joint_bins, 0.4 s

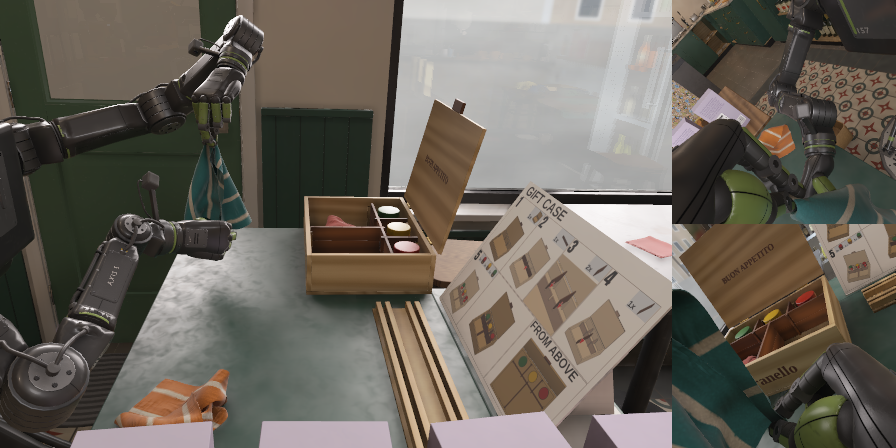R joints 54 16 -71 114 2 -59 134, 478 150 927, 22 92 -33, 97 -24 0, 0, tips 12 40 124, 18 49 125, 6 45 63, -10 43 56, -22 42 51. L joints 100 33 -59 68 128 -110 -56, 453 157 1114, -4 -8 -100, 39 91 -9, 0, tips 11 -43 124, 24 -46 124, 6 -53 126, -10 -43 56, -22 -42 51. Torso joints 310. Base. Camera 614 -832 1347, 9 92 -38, 100 -8 4

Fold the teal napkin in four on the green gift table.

144 151 129 141 167 127 108 1 128 128 128 128 128 128 128 128 128 128 128 128 128 128 128 125 140 129 146 122 147 152 0 128 128 128 128 128 128 128 128 128 128 128 128 128 128 128 128 128 128 128
